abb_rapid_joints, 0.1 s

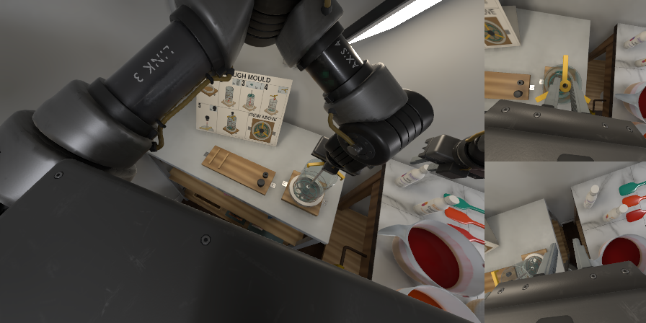R joints 121 48 -123 128 -70 -14 -4, 508 -342 303, 41 -8 -91, -18 -98 1, 30. L joints 113 -20 -111 103 -66 -12 20, 456 -120 264, 46 -12 -88, -24 -97 1, 20. Torso joints 886. Base. Head 21 59. Camera 113 24 706, 48 19 -86, 36 -93 0
T_ROB_R: MoveAbsJ [121.3,48.1,-122.9,128.3,-69.6,-14.1,-3.5], vmax, fine, tool0;
T_ROB_R: g_MoveTo 30.4;
T_ROB_L: MoveAbsJ [113.0,-20.3,-111.1,103.0,-66.1,-12.4,19.5], vmax, fine, tool0;
T_ROB_L: g_MoveTo 20.4;
Set_torso [886.2];
Set_base [0.0,0.0,0.0];
Set_head [21.2,59.1];

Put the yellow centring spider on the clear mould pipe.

T_ROB_L: MoveAbsJ [112.2,-20.5,-111.7,102.7,-65.9,-13.0,19.5], vmax, fine, tool0;
T_ROB_L: g_MoveTo 0.0;
Set_head [21.3,58.9];
